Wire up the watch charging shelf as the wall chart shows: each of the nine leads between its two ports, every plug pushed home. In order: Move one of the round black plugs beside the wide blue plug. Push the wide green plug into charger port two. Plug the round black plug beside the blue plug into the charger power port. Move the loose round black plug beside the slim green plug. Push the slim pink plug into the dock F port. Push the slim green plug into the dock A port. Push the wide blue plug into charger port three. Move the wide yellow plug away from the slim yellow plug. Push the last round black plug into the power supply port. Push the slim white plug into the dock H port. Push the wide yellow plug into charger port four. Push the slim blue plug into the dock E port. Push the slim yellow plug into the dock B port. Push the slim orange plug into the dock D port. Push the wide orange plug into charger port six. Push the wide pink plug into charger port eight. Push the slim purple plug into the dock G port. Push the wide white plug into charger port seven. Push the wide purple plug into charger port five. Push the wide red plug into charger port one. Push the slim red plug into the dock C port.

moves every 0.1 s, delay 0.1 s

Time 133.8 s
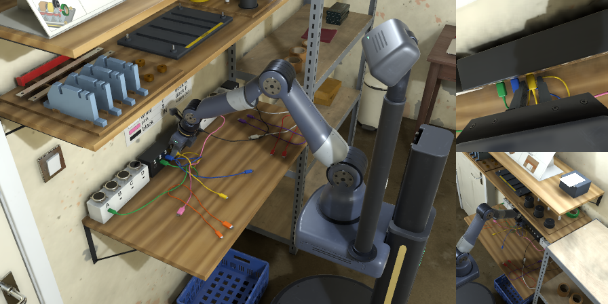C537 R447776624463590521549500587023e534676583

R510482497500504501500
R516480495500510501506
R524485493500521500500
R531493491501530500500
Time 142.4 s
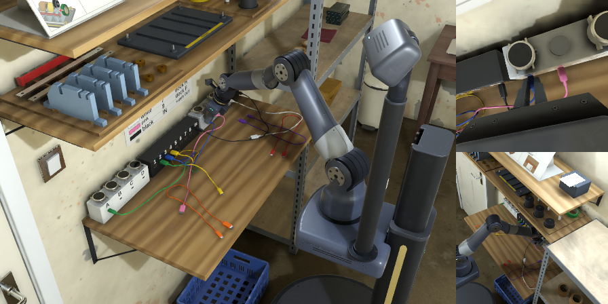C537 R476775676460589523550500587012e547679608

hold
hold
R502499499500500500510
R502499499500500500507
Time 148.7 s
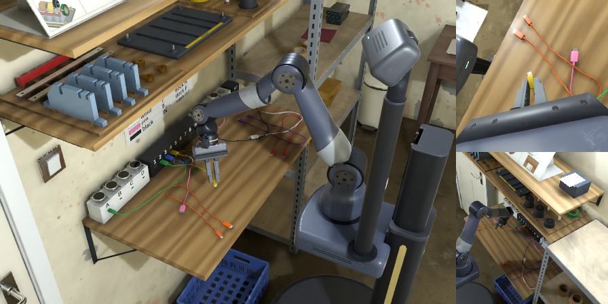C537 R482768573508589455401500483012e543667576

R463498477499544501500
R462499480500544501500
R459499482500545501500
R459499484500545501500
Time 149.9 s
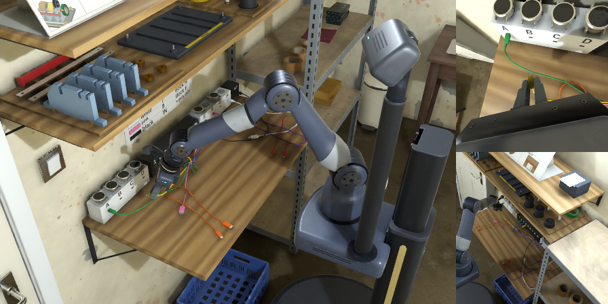C537 R432767556454589503507500600012e534671558

R464502500501533501500
R471509502500525501500
R478516504500515501500
R485517506500507501500
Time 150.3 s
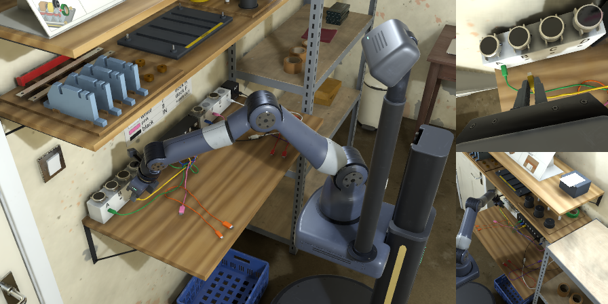C537 R418770557459588522547500588012e522684552

R490512506
R494506505500501500500
R496502504
R498499502
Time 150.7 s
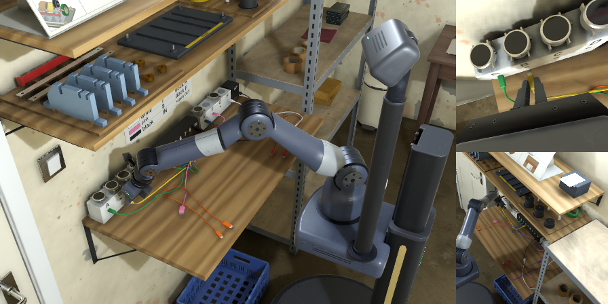C537 R413775559460588524551500586012e516691552

R499499502
R500499501
hold
hold
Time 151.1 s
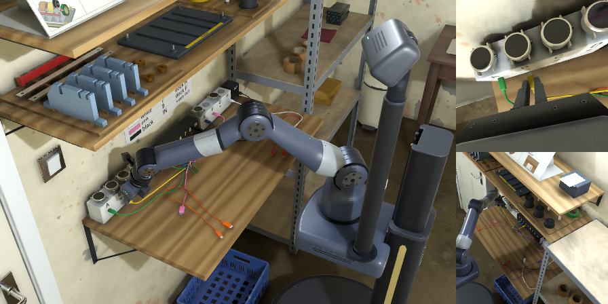C537 R413775559460588524551500586012e515692552

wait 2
R500499500501499501500
R499500500501498502500
R498500501501498502500
R498499502
R497498502500500501500
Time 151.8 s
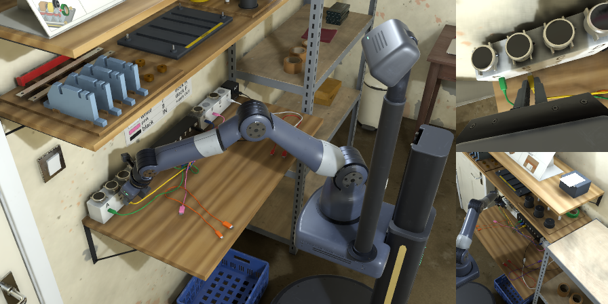C537 R412776559458587524549499587012e515692552

R496499503
R495499504
R494498504
R492499506
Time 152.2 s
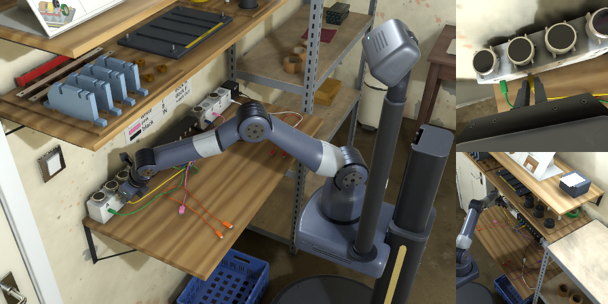C537 R410775560458587524549500587012e514694552

R490499506
R491499505
R495499503
R499499501
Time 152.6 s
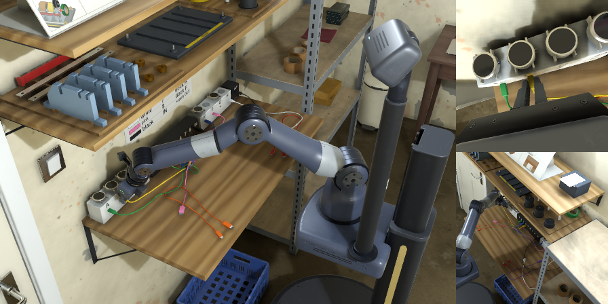C537 R409775561459588524549499587012e513696553

R503499499
R504499498
hold
hold
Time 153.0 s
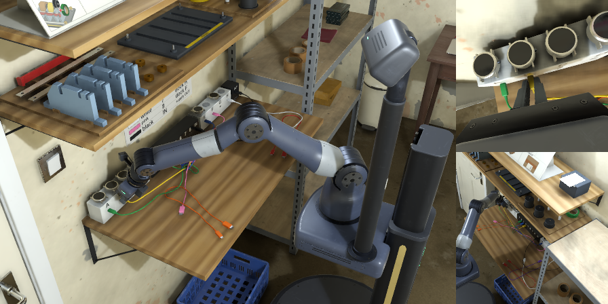C537 R409776561457587524549500587012e514694553

hold
R504498499500500500510
R504498499500500500507
R503498499
hold
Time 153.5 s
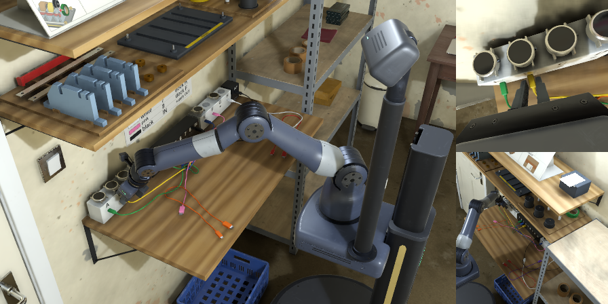C537 R410775560456587525549500587019e515693552

hold
R503494500
R505488498500499500500
R511482496500495500500
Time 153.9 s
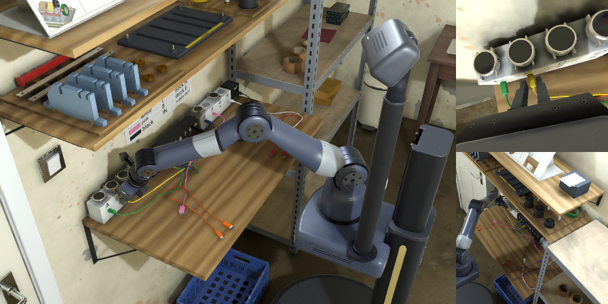C537 R410775560457587524549500587019e515693552

R517481494500489499510
R526486491500479499500
R533493488500469499500
R537497487500463500500
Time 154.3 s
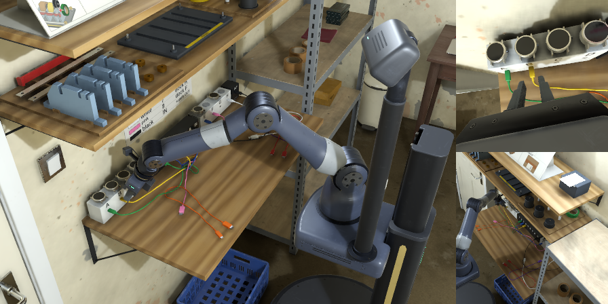C537 R417768557454587517533499594029e522683553

R538499486499462500500
R539500486499461499500
R538500486500461499500
R539500486500460499500
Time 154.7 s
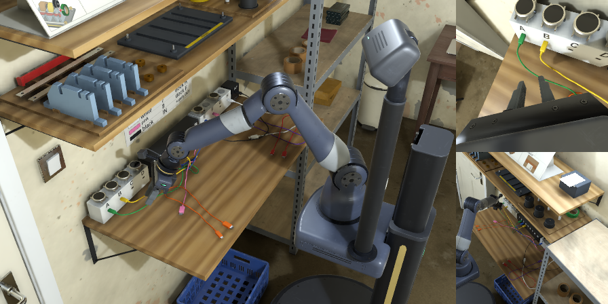C537 R432768551452587490478499598029e534672558

R542500485500456499500
R544499484500454499500
R546499483500453499500
R547499483500452499500
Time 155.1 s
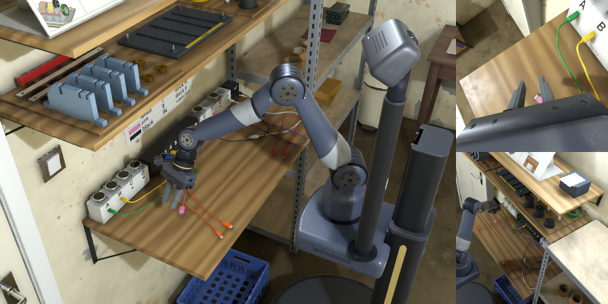C537 R450768545468588465425499566029e539668562

R547500484500452499500
R546500484500453499500
R546500483501453499500
R543501485501456499500
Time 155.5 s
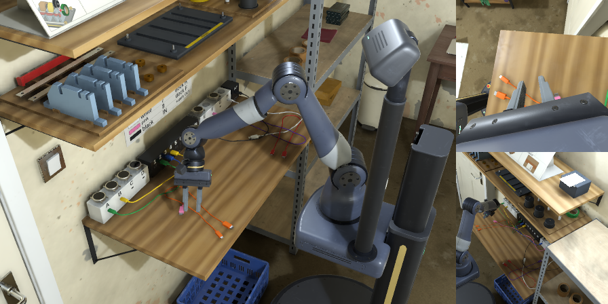C537 R469768538498588453400499502029e540667562

R537503488500462498500
R529508491500470499500
R519516494500481499500
R511520497500490499500
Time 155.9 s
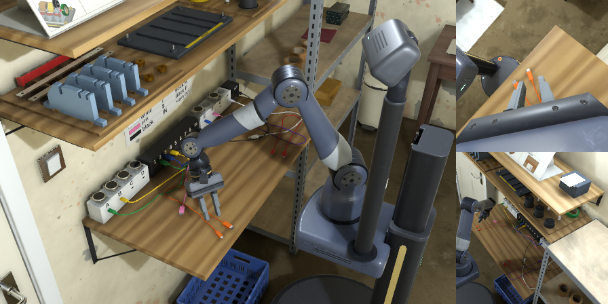C537 R484770532524589460415499448029e540668557

R504517500
R501511501
R501505501
hold
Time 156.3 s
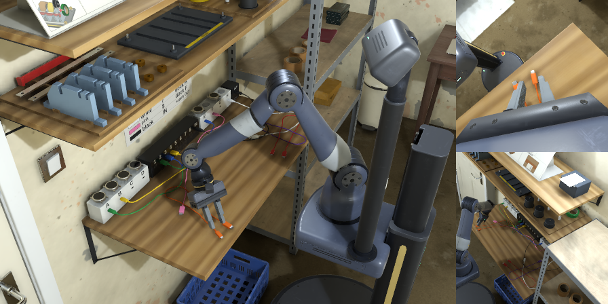C537 R487777531528588462420500441029e536670556

hold
R501503499500501501496
R501507497500502501500
R502512496500503500500
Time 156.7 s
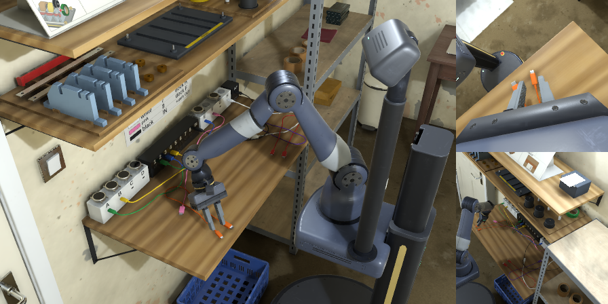C537 R487778530527588462419500441025e536671556

R502515497500503500500
R501513498
R501508500
R501504501
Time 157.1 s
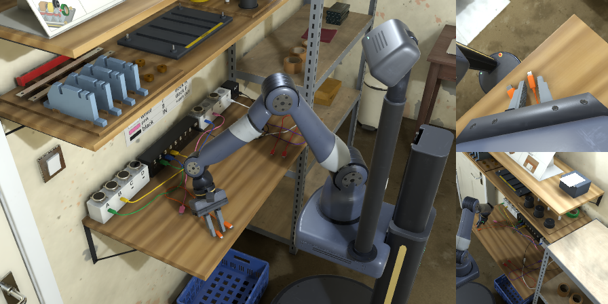C537 R487784529526589461417500444025e533672555

hold
R501502501500500500475
hold
hold
hold
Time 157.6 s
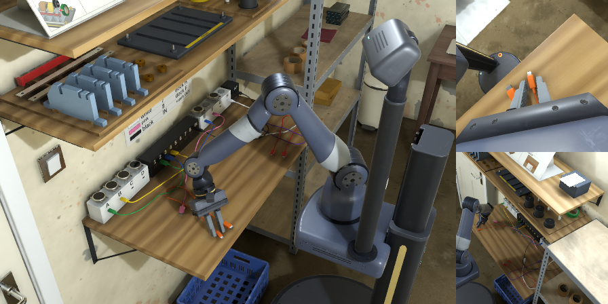C537 R487784529526588461417500444015e533673555

hold
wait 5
R502496500
R501488501
R500474502500503500500
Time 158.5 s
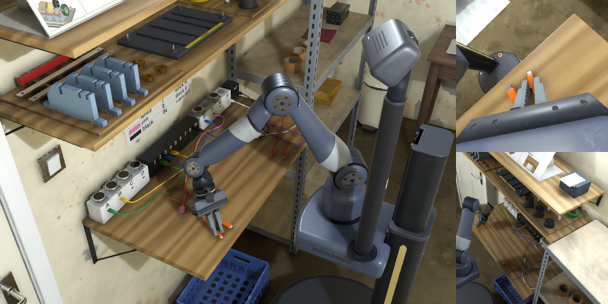C537 R487784529526588461417500444012e533672555

R497464505500507500500
R490464512500516500500
R483471519500526500500
R475482525500536500500
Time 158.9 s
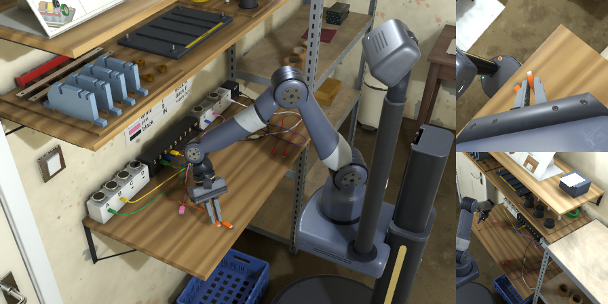C537 R485771531521589459411500455012e541667558

R470492530500543500500
R468498533500547501500
R468499534500548501500
R467499533500548501500
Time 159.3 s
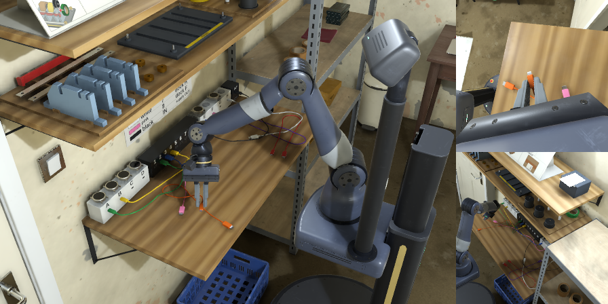C537 R473766544494589454401500514012e545664564

R467499533500547500500
R467499533501548500500
R468499532501547500500
R470499531501545501500
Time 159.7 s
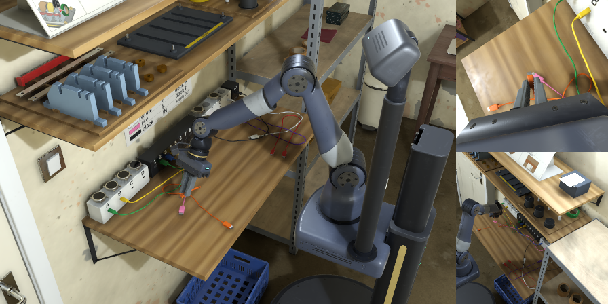C537 R458766558465589470434500575012e547664566

R472499529501542501500
R472499527500540501500
R473500527500539500500
R474500527501539500500
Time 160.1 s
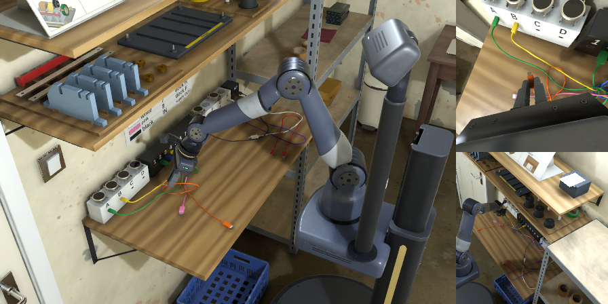C537 R446766571454589496492500600012e543666565

R476501524501535500500
R478506521501529501500
R483514516501519501500
R488519510500510501500
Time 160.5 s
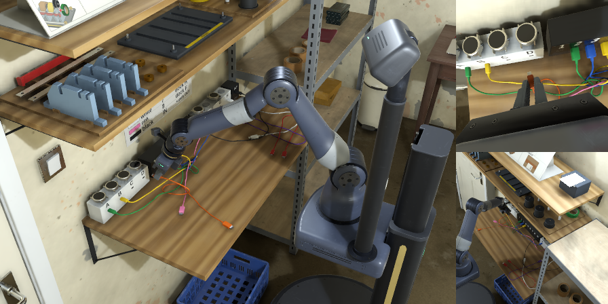C537 R435767581458589520542500591012e533673564

R492517507500504500500
R494510505
R496504503
R497500502
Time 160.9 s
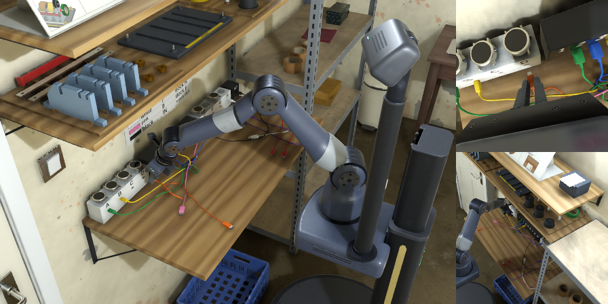C537 R430775585460589524550500586012e526679564

R499499502
R500499502
R500499501
hold
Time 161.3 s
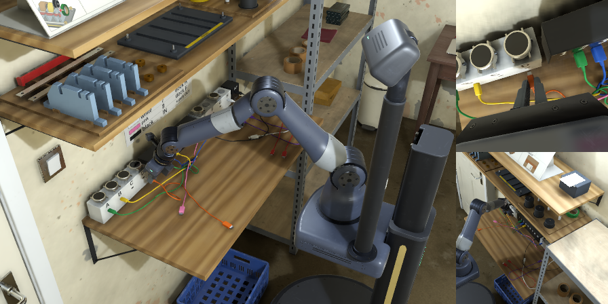C537 R429775586460589524550500586012e525680565

hold
R500499501500499501500
R498499502
R498500502
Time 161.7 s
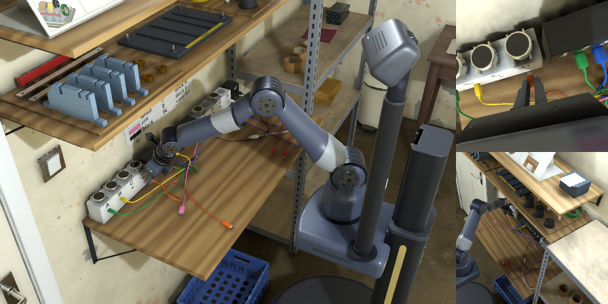C537 R428775586459588523550500587012e525680565

R497500502
R497499503
R496499504
R495499504
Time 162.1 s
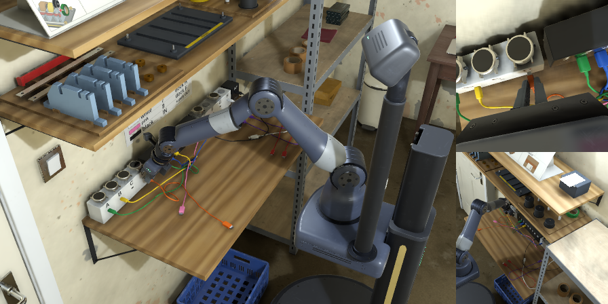C537 R426775587460589523550500587012e524681565

R493499505
R491499506
R490499506
R492499505
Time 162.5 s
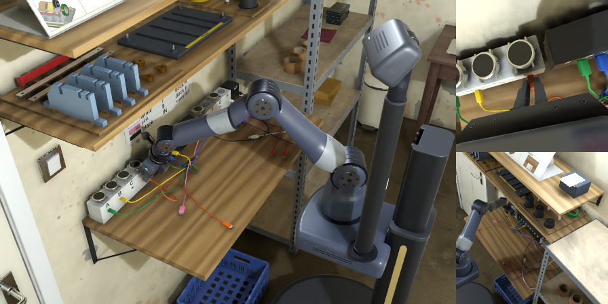C537 R425775587461589523550499587012e523683566

R494499504501499503500
R498499502
R502499499
R503499499
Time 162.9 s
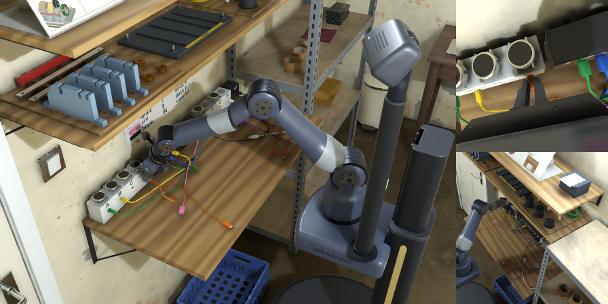C537 R425775587460589523549500587012e523683566

hold
hold
R503499500500500500510
R503499500500500500507
hold
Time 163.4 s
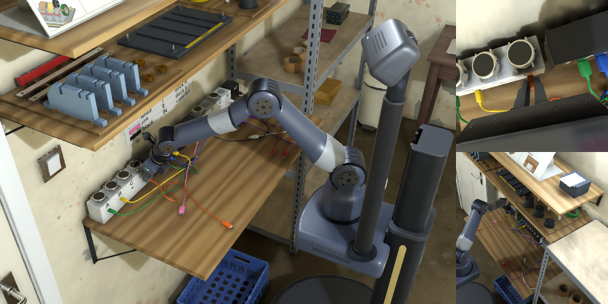C537 R425775587459588523549500587012e523682566

R501498500
R502496500
R503491499
R507485497500498500500
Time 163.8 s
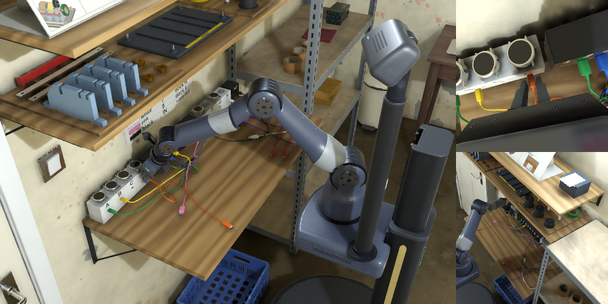C537 R425775587459588523549500587019e524681566

R512481493500493500500
R518482489500484500514
R524489485500474500500
R528496483500467500500
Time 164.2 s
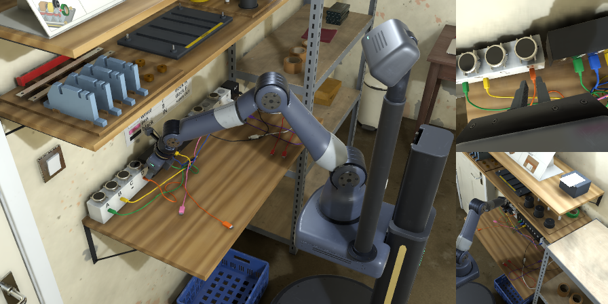C537 R430768584456588519538500592024e530675565

R529499481500464500500
R530499480500462500500
R531499479500460500500
R533499479500458499500
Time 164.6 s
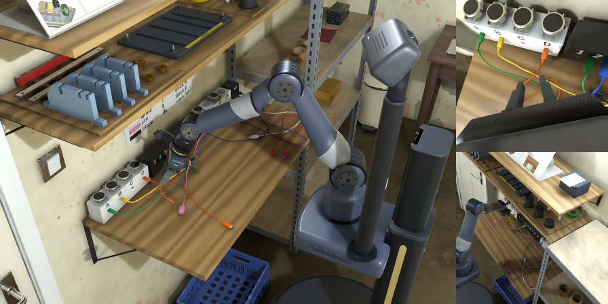C537 R442767576453588495488499599033e539668567

R534500478500457499500
R534500477499456500500
R535500476499455500500
R536500476500454499500
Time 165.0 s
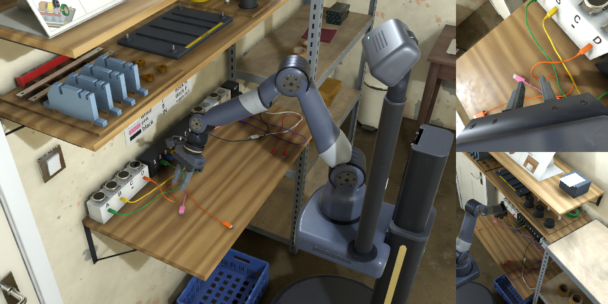C537 R456767566465588468431499573033e544666570

R537500476500453499500
R536500477500454499500
R536500477500454500500
R537500476500454499500
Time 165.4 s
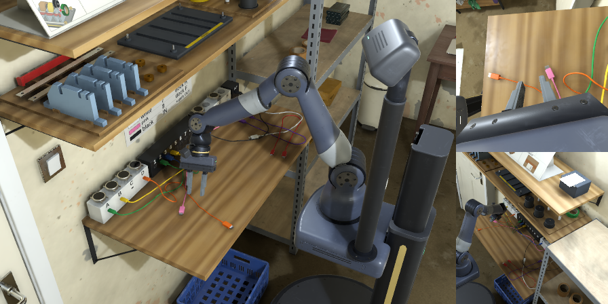C537 R471767556493588454401499514033e543666569

R536500477501455499500
R535500478501456499500
R530502481500461499500
R524506485500469500500
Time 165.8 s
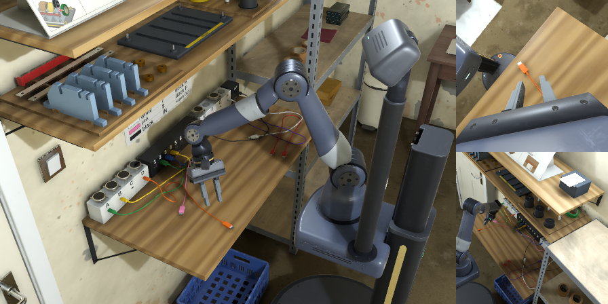C537 R486768545523589460414500449033e542666563

R516514490500480500500
R510520494500489500500
R504519498
R502513500500499500500
